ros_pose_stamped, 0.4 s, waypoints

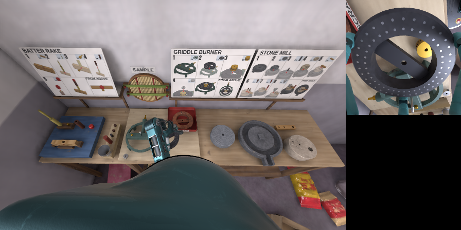R 420 146 941, 0 0 -100, -82 57 0, 148, tips 0 -86 151, 76 44 150, -75 43 150. Base. Camera 100 19 1715, 53 14 -84, 26 -97 0
pose: {position: {x: 0.4200, y: 0.1459, z: 0.9410}, orientation: {x: -0.462, y: 0.887, z: -0.002, w: 0.000}}
gripper: {position: 0.1478}
thumb: {thumb_x: 0.0000, thumb_y: -0.0858, thumb_z: 0.1506}
index: {index_x: 0.0757, index_y: 0.0437, index_z: 0.1497}
middle: {middle_x: -0.0748, middle_y: 0.0432, middle_z: 0.1501}
base: {forward: 0.0000, left: 0.0000, turn_left: 0.000}

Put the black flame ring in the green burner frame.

pose: {position: {x: 0.4111, y: 0.2914, z: 0.9692}, orientation: {x: -0.240, y: 0.971, z: 0.002, w: 0.000}}
gripper: {position: 0.1416}
thumb: {thumb_x: 0.0000, thumb_y: -0.0478, thumb_z: 0.1562}
index: {index_x: 0.0197, index_y: 0.0137, index_z: 0.1537}
middle: {middle_x: -0.0215, middle_y: 0.0121, middle_z: 0.1536}
base: {forward: -0.0001, left: 0.0000, turn_left: 0.000}
